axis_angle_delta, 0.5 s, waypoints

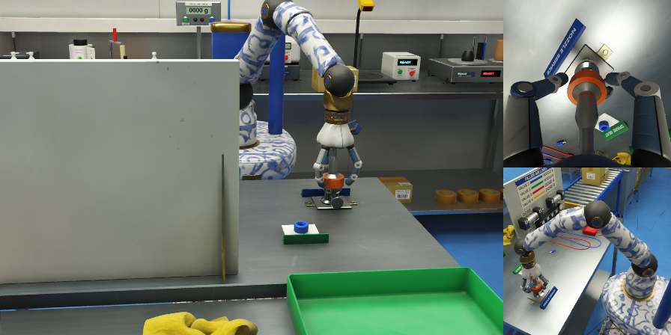R 520 212 922, 0 0 -100, 99 15 0, 65, tips 0 -41 146, 35 20 146, -35 20 146. Base. Camera 1826 -144 1400, -94 11 -32, 11 99 1

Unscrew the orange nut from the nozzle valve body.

position: 0.0 0.1 0.0; rotation: 0.00 0.00 -1.00 62.8; gripper: 6.5; thumb: 0.0 0.0 0.0; index: 0.1 0.0 0.0; middle: -0.1 0.0 0.0
base: 0.0 0.0 0.0
